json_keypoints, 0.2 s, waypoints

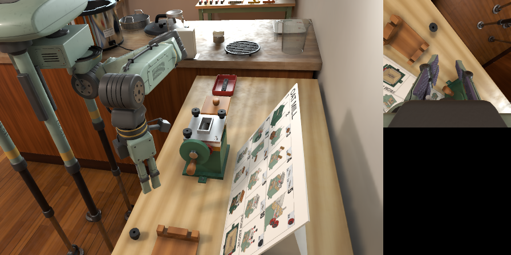R 534 -435 131, 0 1 -100, -65 76 0, 39. Base. Camera 750 -908 645, -15 79 -60, 99 12 -9
{"arm": {"points": [534.1, -436.5, 250.6, 553.3, -457.9, 130.4, 515.4, -413.1, 130.7]}, "base": [0.0, 0.0, 0.000]}

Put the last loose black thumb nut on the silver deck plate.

{"arm": {"points": [508.6, -505.2, 192.4, 536.3, -513.5, 72.3, 480.3, -496.1, 72.5]}, "base": [0.1, 0.0, 0.000]}
